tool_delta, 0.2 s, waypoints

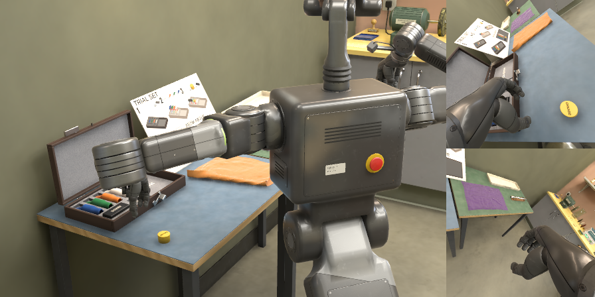R 503 580 1889, 0 100 1, -12 -1 99, 36, tips 15 21 125, 21 72 125, 4 73 125, -12 73 122, -27 75 109. L -251 787 1525, 0 100 1, -23 1 -97, 45, tips 15 -16 124, 24 -77 126, 6 -77 126, -10 -41 65, -22 -39 60. Base. Camera 862, -1 37 93, 100 2 0

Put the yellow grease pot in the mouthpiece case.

R500501500501500500500t500500500i500499500r500500500l500500500 L535517500499500554501t500500500i500500500m500500500r500500499l500500500 B500500500
